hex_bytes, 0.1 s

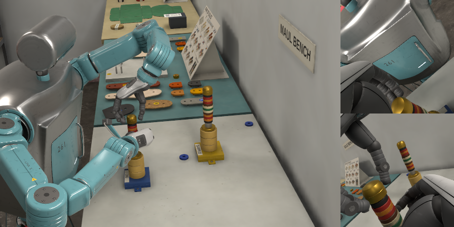R -154 733 1383, -36 41 84, 92 0 39, 15, tips 16 26 124, 16 67 125, 6 45 63. L -157 669 1389, 2 100 0, 99 -2 11, 38, tips 15 -20 125, 21 -73 126, 4 -73 126. Base. Camera 902, -2 43 90, 100 5 0

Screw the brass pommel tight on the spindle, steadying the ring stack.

800800800800800800FFB8008008008008008008008008008007F97FF80C8005829AD800800800800800800800800800800800800
